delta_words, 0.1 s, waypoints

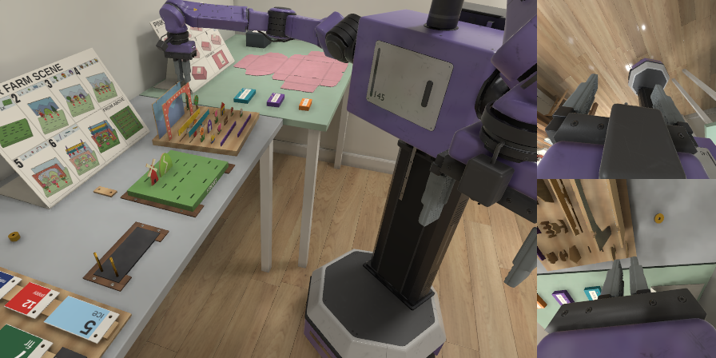R -291 458 1211, 0 100 -1, -97 0 23, 16. L 225 288 280, 0 100 0, -55 0 84, 94. Base. Camera 595, 0 59 81, 100 0 0

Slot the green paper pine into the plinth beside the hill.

R left 1 down 23 away 4 tipaway 0 L left 1 down 1 B500500500
